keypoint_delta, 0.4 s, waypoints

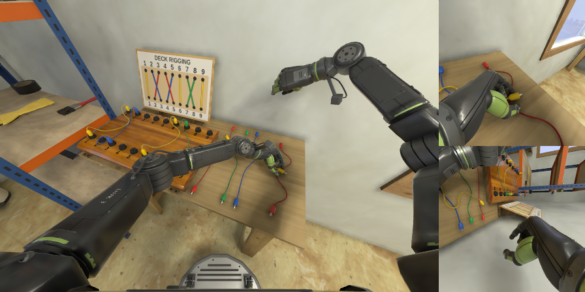R 242 276 565, -6 72 69, -100 1 -9, 15, tips 15 26 124, 15 68 126, 6 43 74, -10 40 66, -21 39 60. L 252 512 354, 52 73 -44, -65 0 -76, 16, tips 15 -25 124, 15 -68 125, 6 -43 74, -10 -40 66, -22 -39 59. Base. Head 0 46. Camera 525, 0 72 69, 100 0 0

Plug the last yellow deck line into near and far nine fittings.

R500500500496501500505501501t500500500i500500500m500500499l500500500 L502501502505499505497499495t499495500i499504500m500500500r500500500l500500500 B500500500
